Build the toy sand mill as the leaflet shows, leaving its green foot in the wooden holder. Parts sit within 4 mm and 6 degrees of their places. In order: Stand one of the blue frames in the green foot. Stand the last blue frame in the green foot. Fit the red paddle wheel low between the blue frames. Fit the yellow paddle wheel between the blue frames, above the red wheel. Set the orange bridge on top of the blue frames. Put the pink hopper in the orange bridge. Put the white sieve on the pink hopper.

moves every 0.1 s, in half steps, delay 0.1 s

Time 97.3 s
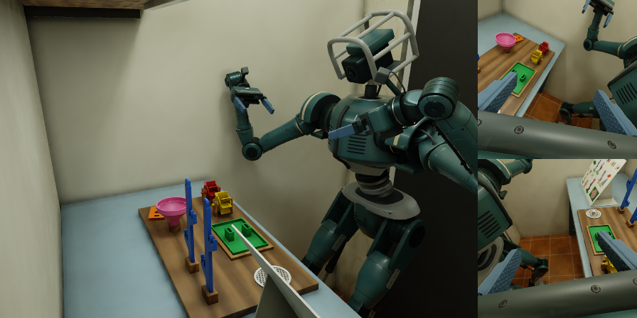C519 R515565569541541419414488450110e511614619 L561553459445545570575490565110e641583426

hold
R500494500 L500494500
R500480500e500480500 L500480500e498482499
R500464500e500464500 L500466500e502462501
R500454500e500456500 L500454500e498456499
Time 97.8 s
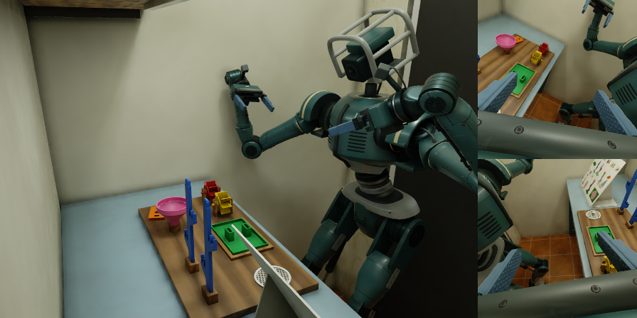C519 R515561569541541419414488450110e511612619 L561550459445545570575490565110e641582426

R500454500e498454499 L500452500e494456499
R500458500e500458500 L500458500e500458500
R500470500e504468500 L500470500e510462502
R500486500
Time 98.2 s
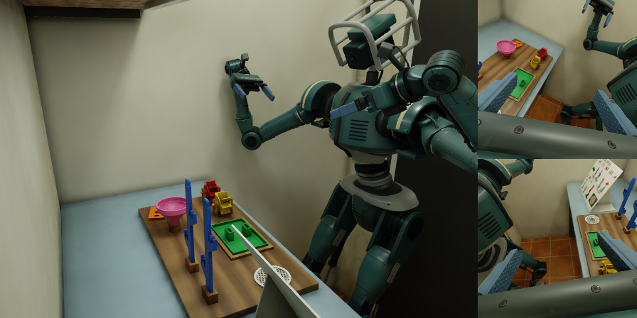C519 R515551569541541419414488450110e511600619 L561539459445545570575490565110e641570426

hold
hold
hold
hold
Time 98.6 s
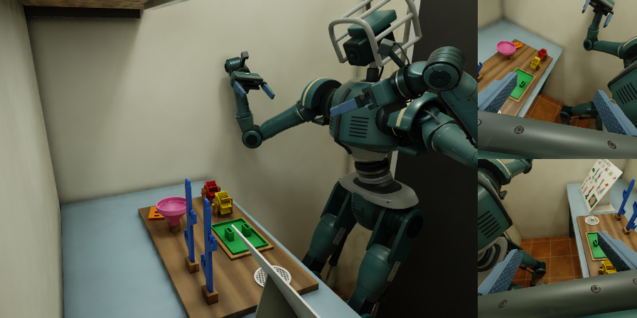C519 R515551569541541419414488450110e511600618 L561539459445545570575490565110e642570426

hold
B503504503
B508511508
B513520514
B516526519
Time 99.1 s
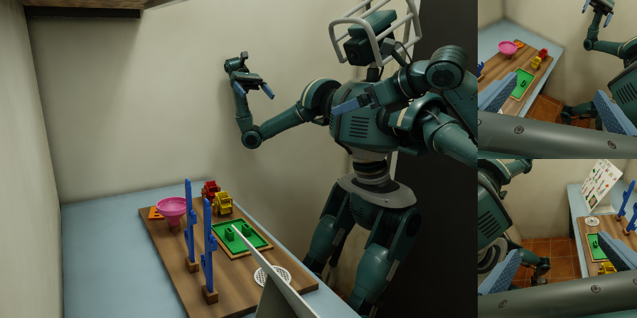C519 R514551566542541419415488449110e510600615 L561539456445545570575490566110e642570424

B519530522
B520531523
B520531523
B518528521
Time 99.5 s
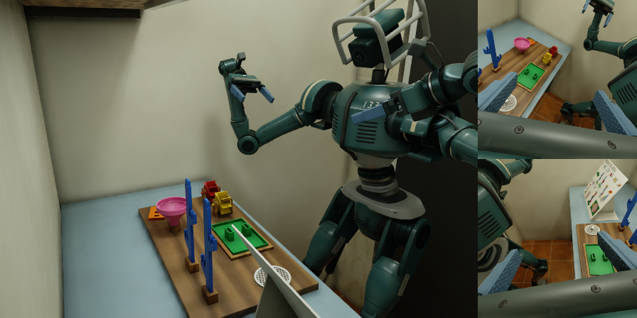C519 R513551541548541423419488443110e504600587 L568539435440545566570490571110e652570408

B515523517
B511517512
B506509507
hold
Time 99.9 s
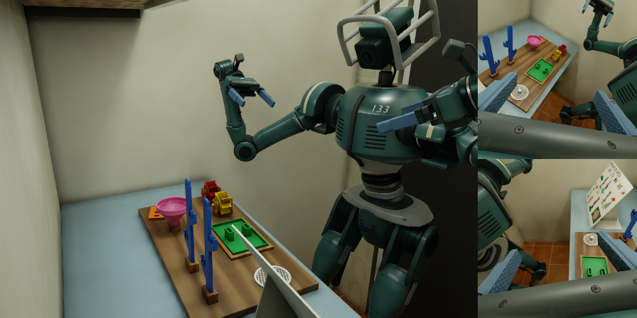C519 R513551526552542425421488439110e502600575 L572539423437545563566490574110e657570401

hold
hold
hold
hold
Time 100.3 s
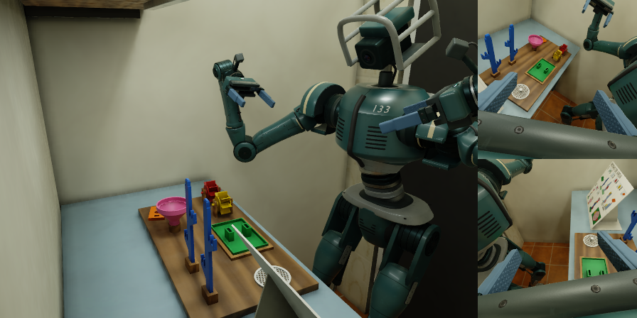C519 R513551526552541425422488439110e502600574 L573539423436545563566490574110e657570400

hold
hold
R500500500500500500460 L481506505499494497460
R500500500500500500460 L458516512497486493460
